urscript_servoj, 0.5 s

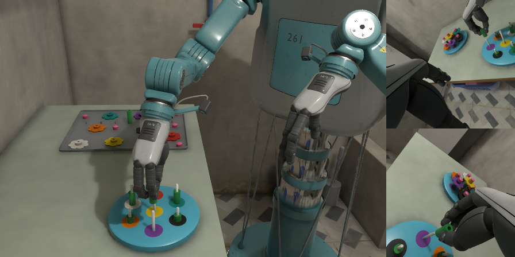R joints 51 6 -40 70 25 -67 11, 606 -51 899, -1 -1 -100, 91 42 -1, 6, tips 15 36 124, 23 58 125, 6 57 125. L joints 37 29 -47 139 17 -113 58, 388 132 990, 0 0 -100, -100 0 0, 96, tips 15 12 123, 21 -106 124, 4 -106 125. Torso joints 353. Base. Camera 931 357 1290, -65 -61 -44, -69 72 2
servoj([0.8871, 0.1087, -0.7002, 1.2167, 0.4412, -1.1711, 0.1924]) # right
rq_move(238) # right
set_thumb([0.015, 0.036, 0.124]) # right
set_index([0.023, 0.058, 0.125]) # right
set_middle([0.006, 0.057, 0.125]) # right
servoj([0.6538, 0.5108, -0.8155, 2.4266, 0.2994, -1.9690, 1.0190]) # left
rq_move(0) # left
set_thumb([0.015, 0.012, 0.123]) # left
set_index([0.021, -0.106, 0.124]) # left
set_middle([0.004, -0.106, 0.125]) # left
set_torso([0.353])
set_base([0.000, 0.000, 0.0000])

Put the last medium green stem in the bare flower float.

servoj([0.8892, 0.0886, -0.7026, 1.1576, 0.4389, -1.1211, 0.1767]) # right
rq_move(255) # right
set_thumb([0.016, 0.047, 0.120]) # right
set_index([0.022, 0.052, 0.123]) # right
set_middle([0.006, 0.052, 0.123]) # right
servoj([0.6536, 0.5110, -0.8145, 2.4265, 0.3006, -1.9681, 1.0189]) # left
set_base([0.000, 0.000, 0.0002])
